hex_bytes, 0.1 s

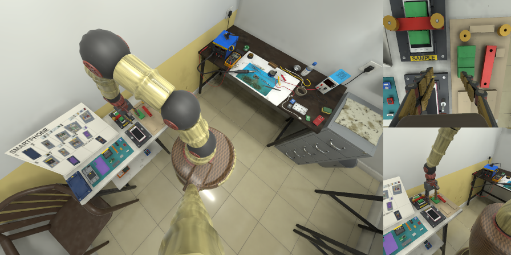R -421 849 406, 0 100 -1, 69 0 73, 61. Camera 1736, 0 93 36, 100 0 0

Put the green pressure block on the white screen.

8AC8AD811800800800934
